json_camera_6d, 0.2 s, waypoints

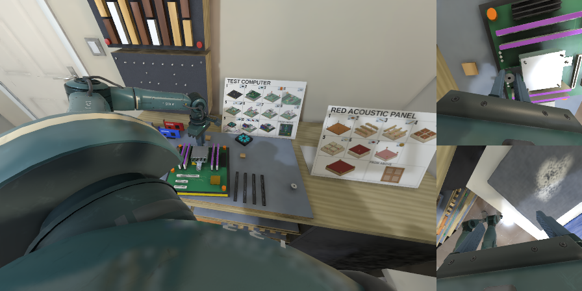R 503 329 147, 0 71 70, 69 50 -51, 110. L -80 -12 692, 1 71 70, -45 63 -63, 20. Base. Head 46 44. Camera 554, 0 -71 -70
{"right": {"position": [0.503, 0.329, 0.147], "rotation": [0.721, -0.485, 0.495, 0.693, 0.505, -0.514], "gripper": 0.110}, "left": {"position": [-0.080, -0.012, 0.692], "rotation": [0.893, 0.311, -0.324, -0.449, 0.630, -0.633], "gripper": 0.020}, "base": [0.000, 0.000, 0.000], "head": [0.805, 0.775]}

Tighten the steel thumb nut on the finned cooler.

{"right": {"position": [0.503, 0.329, 0.147], "rotation": [0.721, -0.485, 0.495, 0.693, 0.505, -0.514], "gripper": 0.110}, "left": {"position": [-0.080, -0.012, 0.692], "rotation": [0.893, 0.312, -0.325, -0.450, 0.630, -0.633], "gripper": 0.000}, "base": [0.000, 0.000, 0.000], "head": [0.802, 0.775]}
